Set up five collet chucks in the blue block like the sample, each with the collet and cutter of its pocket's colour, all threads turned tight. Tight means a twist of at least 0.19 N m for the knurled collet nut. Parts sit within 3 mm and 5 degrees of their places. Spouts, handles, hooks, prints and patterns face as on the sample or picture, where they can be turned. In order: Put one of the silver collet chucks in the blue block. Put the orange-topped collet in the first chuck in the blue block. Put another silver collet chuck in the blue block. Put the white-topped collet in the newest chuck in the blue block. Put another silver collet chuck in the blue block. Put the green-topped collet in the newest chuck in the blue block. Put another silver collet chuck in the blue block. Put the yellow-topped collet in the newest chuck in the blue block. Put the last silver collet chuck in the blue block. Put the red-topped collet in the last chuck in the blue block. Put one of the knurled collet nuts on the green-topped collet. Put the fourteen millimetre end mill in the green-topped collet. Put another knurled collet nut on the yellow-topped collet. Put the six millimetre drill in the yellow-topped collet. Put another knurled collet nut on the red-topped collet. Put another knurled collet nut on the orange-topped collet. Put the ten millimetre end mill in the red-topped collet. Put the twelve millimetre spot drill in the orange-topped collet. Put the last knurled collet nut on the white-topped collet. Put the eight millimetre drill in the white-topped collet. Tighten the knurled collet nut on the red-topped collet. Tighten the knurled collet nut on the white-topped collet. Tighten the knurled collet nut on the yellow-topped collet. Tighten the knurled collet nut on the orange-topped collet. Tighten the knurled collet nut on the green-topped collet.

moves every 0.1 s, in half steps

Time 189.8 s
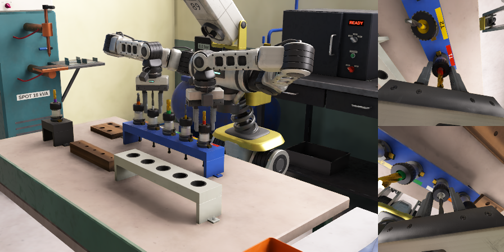C516 R467604655500600500400500502040e426550715 L512605606500600500598500521041e573544569

L500500500500492500490
L500500500500498500490
L500500500500500500490
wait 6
L500502500
hold
hold
R500500500500524500500 L500502500500524500500e499496502
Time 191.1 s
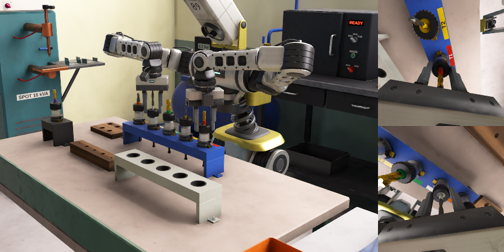C516 R467604655500600500400500501040e426551715 L512605606500600500597500523041e573544569

R500500500500550500500 L500502500500550500500
R500500500500576500500e505482503 L500502500500576500500
R500500500500594500500 L500502500500594500500
R500500500500602500500 L500502500500602500500
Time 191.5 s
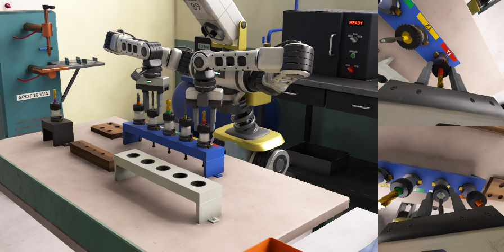C516 R467604655500600500413500550040e427548715 L512605606500600500596500472041e573545568

R500500500500604500500e507478503 L500502500500602500500
R500500500500604500500 L500502500500602500500
R500500500500606500500 L500502500500604500500e501508496
R502500500500606500500 L500502500500604500500
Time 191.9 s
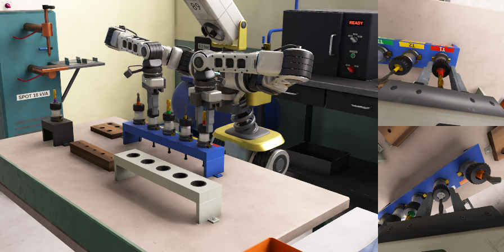C516 R467604655500600500463500593040e428544716 L512605606500600500559500419041e572547567

R502500500500604500500 L500502500500604500500
R500500500500604500500e509478504 L500502500500604500500
R500500500500606498500 L500502500500604500500e500506498
R500500500500606500500 L500502500500602500500
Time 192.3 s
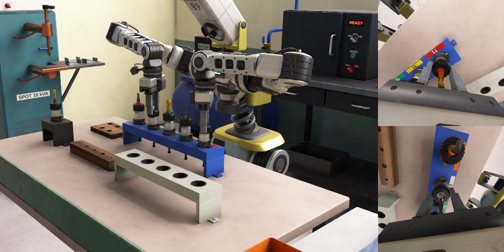C516 R467604655500600500547500588040e430539716 L512605606500600500477500403041e572550567

R500500498500604500500 L500502500500602500500
R500500498500604500500e511476502 L500502500500604500500
R500500500498602500500 L500502500500602500500
R500500500498586500500 L500502500500584500500
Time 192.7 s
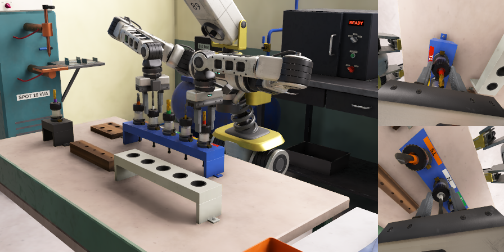C516 R467604655500600500595500531040e432534717 L512605606500600500417500444041e571552566

R500500500500566500500 L500502500500564500500
R500500500500548500500 L500502500500548500500e500502500
R500500500500536500500 L500502500500536500500
R500500500500528500500 L500502500500528500500
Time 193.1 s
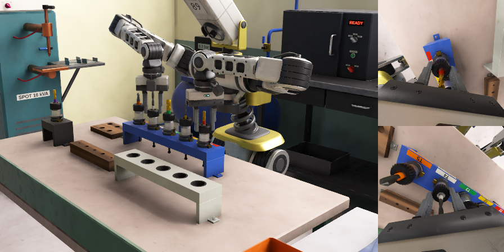C516 R467604655500600500600500493040e433533717 L512605606500600500402500479041e571553566

R500500500500528500500e508488498 L500502500500528500500
R500500500500528500500 L500502500500528500500
R500500500500528500500 L500502500500528500500
R500500500500528500500 L500502500500528500500
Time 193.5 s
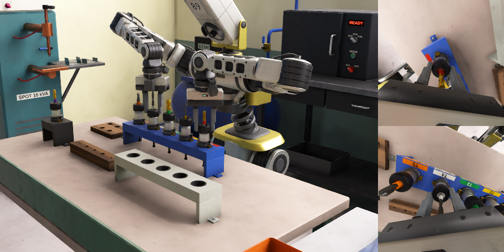C516 R467604655500600500596500472040e434531717 L512605606500600500400500499041e571554566

R500500500500528500500 L500502500500528500500
R500500500500528500500 L500502500500530500500
R500500500500528500500 L500502500500530500500
R500500500500530500500 L500502500500530500500
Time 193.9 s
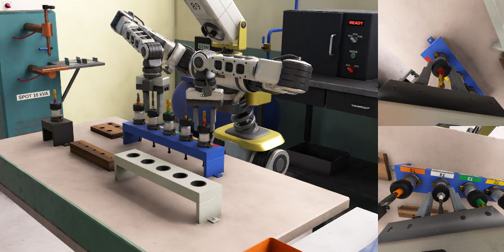C516 R467604655500600500589500454040e435529717 L512605606500600500402500521041e571554565

R500500498500530500500 L500502500500528500500e499496502
R498500499500530500500 L500502500500528500500
R498500500500530500500 L500502500500530500500
R498500500500530500500e510486500 L500502500500530500500
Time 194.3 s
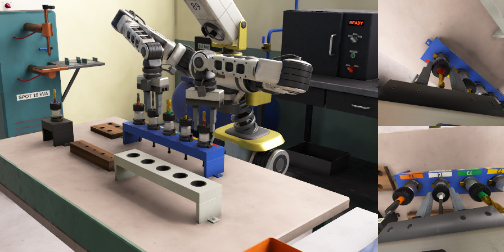C516 R467604655500600500577500437040e436528717 L512605606499600500408500539042e571554565

R500500500500528500500 L500500500500530500500
R500500500500524500500 L500500502500524500500
R500500500500518500500 L500500500500516500500
R498500500500514500500 L500500500500512500500
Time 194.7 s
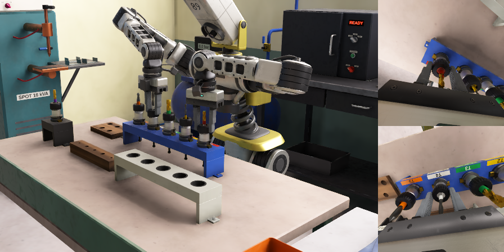C516 R467604655500600500567500426041e437526717 L512605606500600500416500554042e571555565

R498500500500512500500 L500500500500510500500
R498500500500512500500 L500500500500510500500
R500500500500512500500 L500500500500512500500
R500500500500512500500 L500500500500512500500
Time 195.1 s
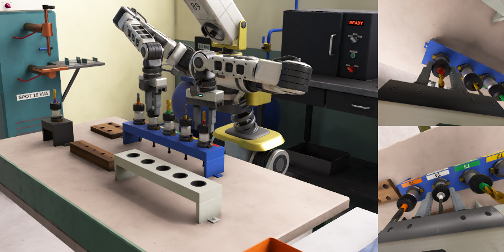C516 R467604655500600499562500421042e437526717 L512605606500600500420500560041e571555565

R500500500500512500500 L500500500500510500500
R500500500500512500500 L500500500500510500500
R500500500500512500500 L500500500500510500500
R500500500500512500500 L500500500500510500500
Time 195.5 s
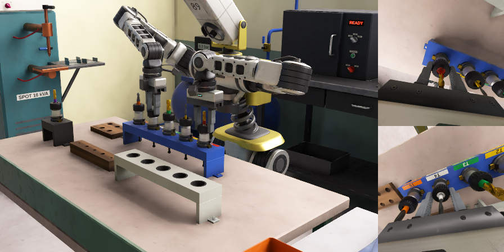C516 R467604655500600499556500417042e438525717 L512605606500600500424500565041e571555565

R500500500500512500500 L500500500500510500500
R500500500500520500500 L500500500500518500500
R500500500500526500500 L500500500500524500500
R500500500500530500500 L500500500500530500500
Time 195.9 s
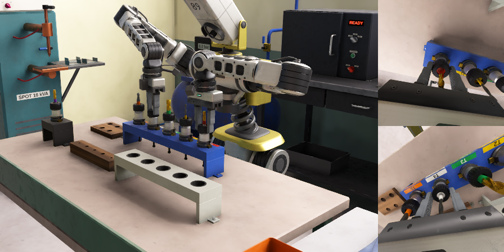C516 R467604655500600500544500410042e439524717 L512605606500600500431500573041e571556565

R500500500500528500500 L500500500500532500500
R500500500500494500500 L500500500500494500500
hold
hold
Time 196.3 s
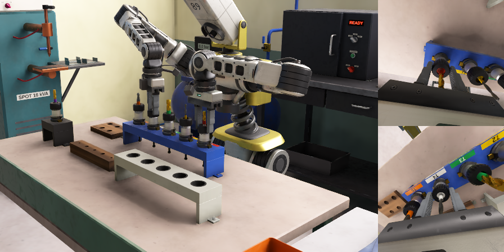C516 R467604655500600500541500409040e439524717 L512605606500600500434500575041e571556565

hold
hold
R500500500500512500500
R498500499500524500500
R500500498500528500500
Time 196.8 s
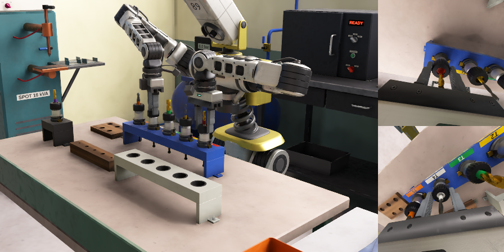C516 R467604655500600500534500406040e439524717 L512605606500600500434500575041e571556565

R500500500500528500500
R500500500500532500500
R500500500500532500500
R500500500500494500500
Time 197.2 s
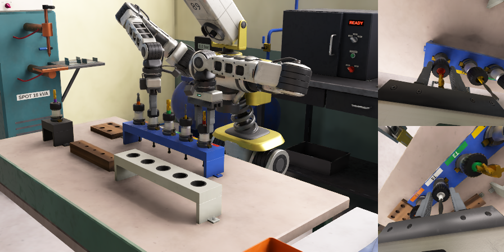C516 R467604655499600500518500402042e440522716 L512605606500600500433500575041e571556565

hold
hold
hold
hold
R500498500500498500517 L500498500500500500517
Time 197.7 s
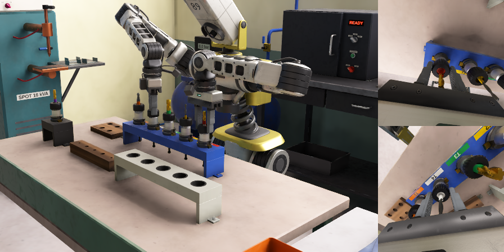C516 R467604655500600500523500403041e440523717 L512605606500600500433500575041e571556565

hold
R500496500 L500498500
R500494500 L500496500
R500484500 L500484500
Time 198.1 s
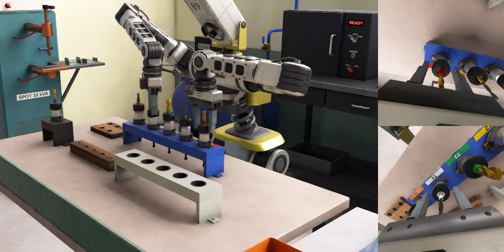C516 R467603655500600500523500403058e440523717 L512605606500600500433500575058e571556565

R500470500 L500470500
R500448500 L500448500
R500428500 L500430502
R500420500 L499430504500496500500
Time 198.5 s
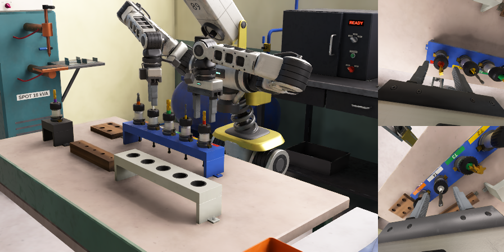C516 R467593655499600500523500403058e442520720 L512594606500600500433500575058e570552566

R499426502 L495442505500490500500
R494444508500492500500 L488458511500484500500
R485462516500484500500 L480470519500480500500e474468510
R475480524500478500500 L474478529500476500500
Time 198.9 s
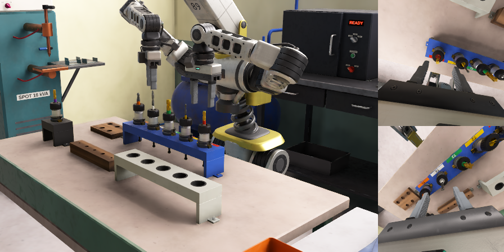C516 R466580657499600500529500404058e443519725 L509584609499600500426500567058e566546568

R470494531502474500500 L471484533500474500500
R465504537502472500500e485522542 L467490534500472500500
R462510540500470500500e484526547 L465494535500470500500
R465514537500470500500e483530543 L467498534500472500500
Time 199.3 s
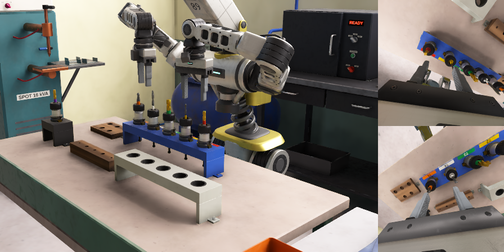C516 R460579663500600500545500411058e440524734 L504582615500600500415500553058e557540571

R469520534500472500500e486530536 L470506531500474500500
R475524526500476500500 L475516526502478500500
R480530521500480500500 L482526521500480500500
R487544513500484500500 L490544510500486500500
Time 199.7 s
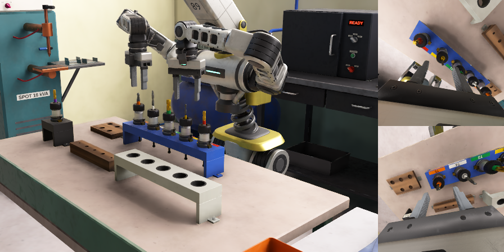C516 R453585670500600500563500423058e437530741 L497585622500600500406500535058e549538573

R493554506500490500500 L497558503500492500500
R499556502502494500500 L500560500
R500550500 L500552500
R500536500 L500536500e499510496
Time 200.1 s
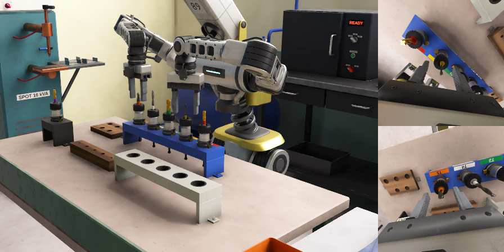C516 R452596671500600500568500426058e434535741 L497597623500600500405500531058e547543572

R502522500498498500500 L500522500500496500500
R500510500498478500500 L500512500500476502500
R500506500500452500500 L500506500500450502500
R500504500500424500500e495510497 L500504500500420500500
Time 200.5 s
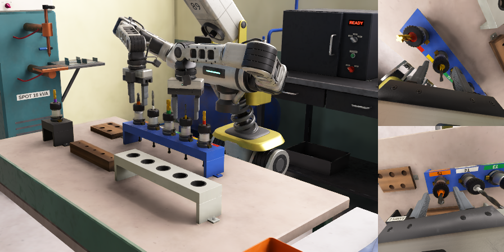C516 R452600671500600500579500439058e433537740 L497600623500600500401500513058e548543572

R500504500500406500500 L500504500500400500500
R500504500500398500500 L500502500500390500500e506474509
R500504500500396500500 L500504500500388500500
R500504500500394500500e494514499 L500504500500388500500
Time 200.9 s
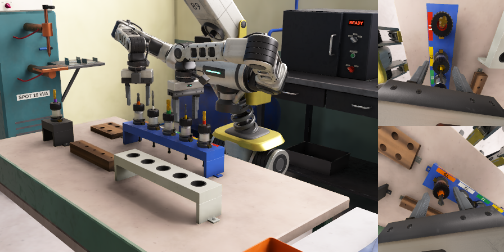C516 R452600671500600500600500506058e431540740 L497601623500600500420500440058e549539573

R500504500500394500500 L500504500500388500500
R500504500500394500500 L500504500500388500500e505474513
R500504500500394500500 L500504500500388500500
R500504500500396500500e495512497 L500504500500388500500
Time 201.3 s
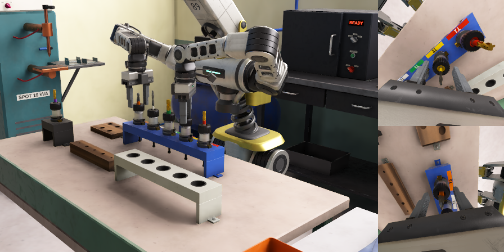C516 R452601671500600500566500575058e429544740 L497602623500600500489500401058e550534576

R500504500500396500500 L500504500498390500500
R500504500500394500500 L500504500498390500500
R500504500500394500500e496512499 L500504500500388500500e504470519
R500504500500396500500 L500504500500388500500
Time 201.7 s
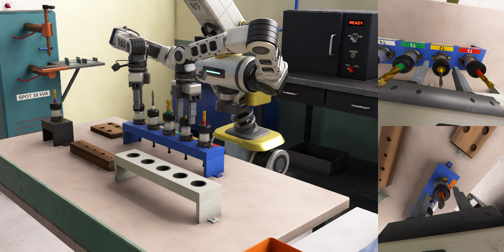C516 R452602671500600500495500600058e428546739 L497603623500600500565500424058e551528579

R500504500500396500500 L500502500500388500500
R500506500500394500500e496512499 L500504500500388500500
R500506500500394500500 L500504500500392500500
R500504500500394500500 L500504500500412500500
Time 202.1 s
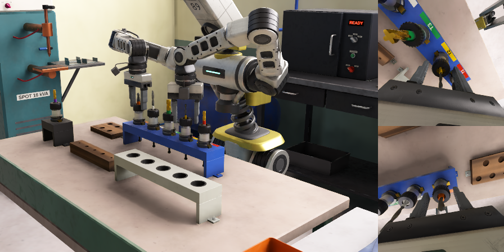C516 R452603671500600500427500568058e427549739 L497604623500600500600500495058e551522583

R500504500500398500500e496510501 L500502500500436500500
R500504500500418500500 L500502500500464500500
R500504500500440500500 L500502500500484500500
R500502500500466500500 L500502500500494500500
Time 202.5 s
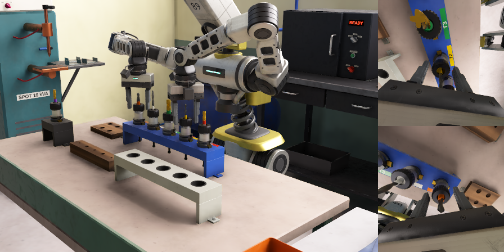C516 R452604671500600500401500513058e427551739 L497604623500600500596500527058e551520586

R500500500500484500500
R500500500
hold
hold
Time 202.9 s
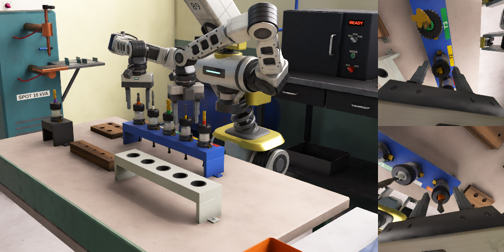C516 R452604671500600500400500506058e427552739 L497604623500600500596500528058e551519586

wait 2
R500500500500500500460 L500500500500500500460
R500500500500500500460 L500498500500500500460
R500500500500500500460 L500498500500500500460
R500500500500500500490 L500498500500500500490
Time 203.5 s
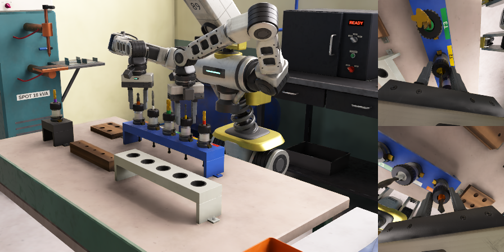C516 R452604671500600500400500506041e427552739 L497604623500600500596500528041e551520586

R500500500500500500490 L500498500500500500490
R500500500500500500490 L500498500500500500490
R500500500500514500500 L500500500500514500500
R500502500500538500500 L500500500500536500500
R500502500500566500500 L500502500500564500500
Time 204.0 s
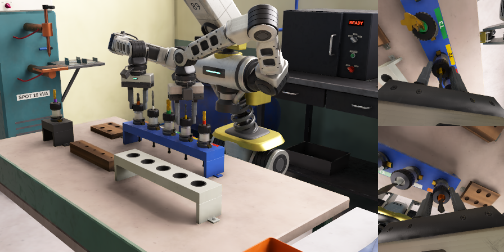C516 R452604671500600500403500525041e427552739 L497604623500600500599500510041e551521585

R500502500500590500500e504488501 L500502500500590500500e498522482
R500502500500606500500 L500502500500604500500
R500502500500612500500 L500502500500608500500
R500502500500612500500e504486501 L500502500500608500500
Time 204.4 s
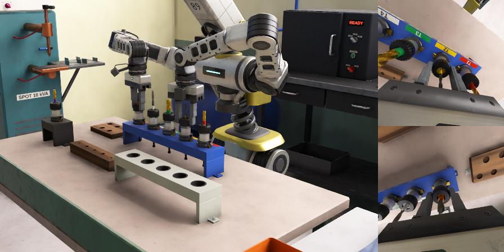C516 R452604671500600500448500585041e427550739 L497604623500600500580500439041e550526580

R500502500500612500500 L500502500500608500500
R501502498500612500500 L500502500500610500500
R501502498500612500500e504488501 L500502500500610500500e497524486
R500502498500610500500 L500502500500608500500
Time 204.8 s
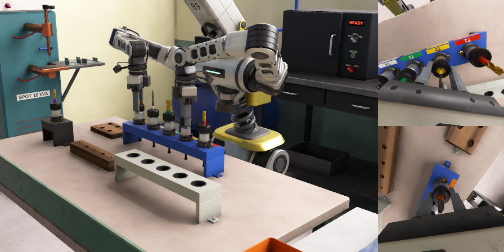C516 R452604671500600501527500596041e428547739 L497604623500600500512500401041e550532576

R500502498498610500500 L500502502500608498500
R500502498498612500500e505486503 L500502500500610498500
R500502498500612500500 L500502500502610500500
R500502498500612500500 L500502500502608500500e498520490
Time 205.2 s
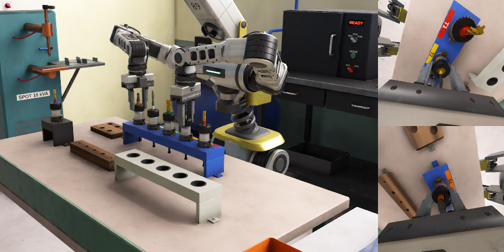C516 R452604671500600501588500547041e429544739 L497604623500600500437500422041e549538574

R500502498498612500500 L500502500500608500500
R500502498498612500500e508482500 L500502502500608500500
R499502496500612500500 L500502502500610498500
R497502497500612500500 L500502500500610498500
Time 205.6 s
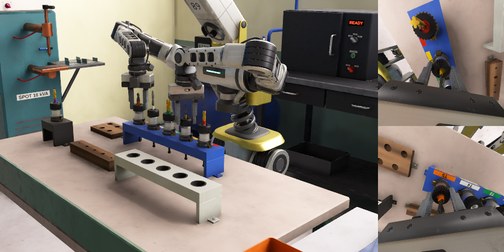C516 R452604671500600500594500467041e430541739 L497604623500600499400500491041e548542572

R497502497500612500500e508484500 L500502500501610498500e496518493
R498502499500612500500 L500502500502608500500
R498502499500612502500 L500502500500608498500
R498502499500612502500e508482498 L500502500500610498500
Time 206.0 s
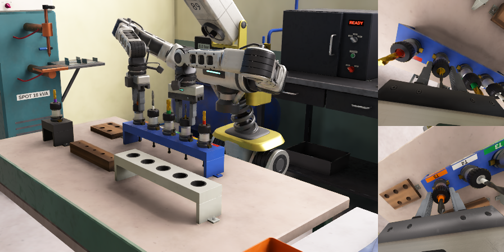C516 R453604671501600500540500408041e432538740 L497604623500600500424500565041e547547571

R498502499500612502500 L500502500500610500500
R496502499500612502500 L500502500500608500500e497514497
R496502499500612500500 L500502500500608498500
R496502499500600500500e512478497 L500502500500598498500
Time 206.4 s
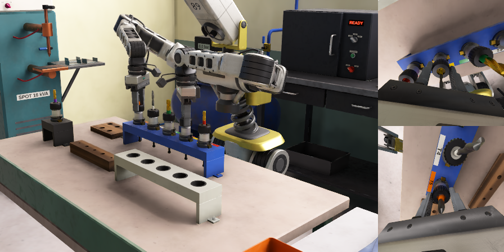C516 R452604671501600500461500408041e434534739 L497604623500600500493500600041e546551570

R498502499500580502500 L500502500500580498500
R498502500500552502513 L500502500500552500513
hold
L500500500500502500500
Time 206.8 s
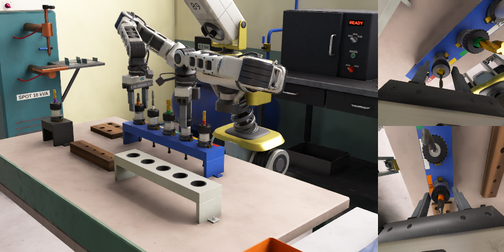C516 R452605671500600500435500424054e435531739 L497605623500600500523500597054e545553569

R500500500500496500500 L500498500500494500500
R500500500500482500500 L500498500500482500500
R498500500500462500500 L500500500500462500500
R498500500500438500500 L500500500500436500500e503484503
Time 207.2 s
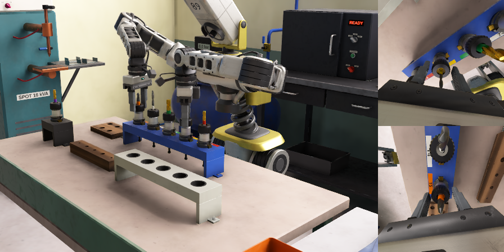C516 R452605671500600500451500413054e435532739 L497605623500600500503500600054e546553569

R500500500500414500500 L500500500500414500500
R502500500500400500500 L500500500500400500500
R500500500500396500500e494516499 L500502500500394500500e503482505
R500500500500394500500 L500500500500394500500
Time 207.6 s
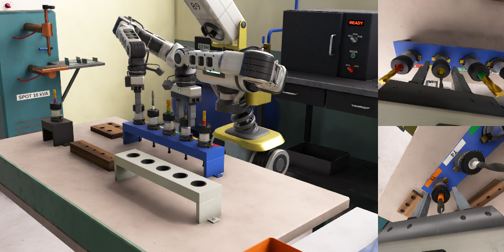C516 R452605671500600500521500402054e433536739 L497605623500600500435500576054e546549570

R500500500500394500500 L500500500500394500500
R500500500500396500500 L500500500500394500500e504476507
R500500500500396500500 L500500500500394500500
R500500500500394500500e496510499 L500498500500394500500
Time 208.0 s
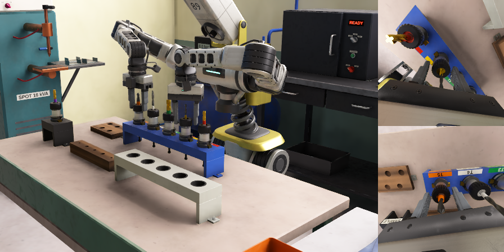C516 R452605671500600500583500445054e431540739 L497605623500600500400500509054e547544571

R500502500500394500500 L500500500500394500500
R500500500500396500500 L500500500500394500500
R500500500500396500500 L500500500500394500500e506478507
R500500500500396500500 L500500500500394500500
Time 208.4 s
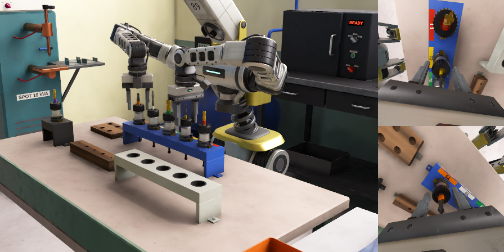C516 R452605671500600500598500519054e430543739 L497605623500600500423500436054e548540573

R500500500500394500500e496510501 L500500500500394500500
R500500500500394500500 L500500500500394500500
R500500500500396500500 L500500500498394500500e503474512
R500500500500396500500 L500500500498394500500
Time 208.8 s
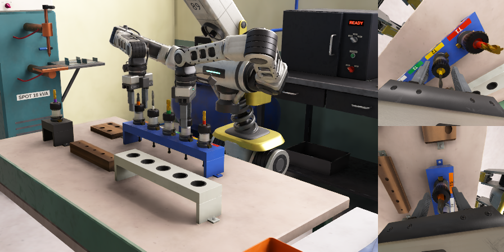C516 R452605671500600500557500582054e429545739 L497605623500600500490500400054e549536575

R500500500500394500500e496510501 L500500500500394500500
R500500500500394500500 L500500500500394500500
R500500500500396500500 L500500500500394500500e504470518
R500500500500396500500 L500500500500394500500
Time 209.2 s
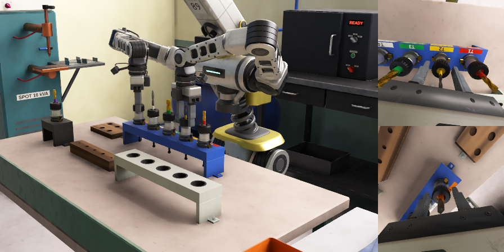C516 R452605671500600500484500599054e428548739 L497605623500600500563500422054e550530578

R500500500500394500500e498508499 L500500500500394500500
R500500500502394500500 L500500500500394500500
R500500500500396500500 L500498500498394500500
R500502500500406500500e498508499 L500500500498406500500
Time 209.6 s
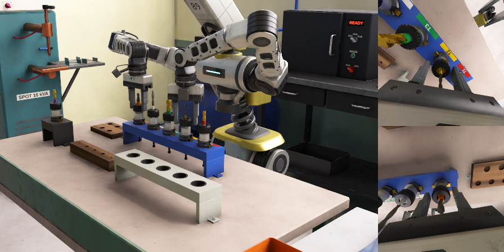C516 R452605671500600500425500567054e427550739 L497605623500600500598500480054e550524582

R500502500500424500500 L500500500500424500500
R500500500500448500460 L500500498500448500460
R500500500500472500460 L500500498500472500460
R500500500500488500460 L500500500500488500460e502492508
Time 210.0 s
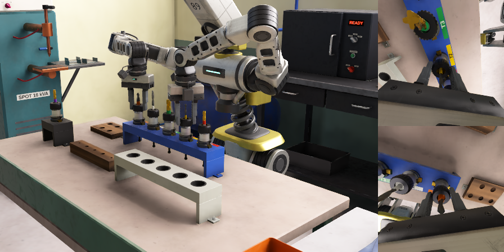C516 R452605671500600500405500530041e427551739 L497605623500600500598500521041e551521584

R500500498500496500490 L500500500500496500490
R500500498500500500490 L500500500500500500490
R500500498500500500490 L500500500500500500490
hold
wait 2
